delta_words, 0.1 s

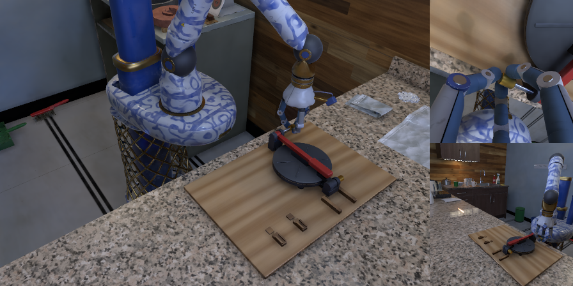R 242 675 855, 0 100 -1, -81 -1 -58, 9, tips 0 -9 146, 13 7 146, -12 7 146. Base. Camera 1583, 0 66 75, 100 -1 0

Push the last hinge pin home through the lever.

R left 2 near 1 close 9t500502499i491498496m510498496 B500500500
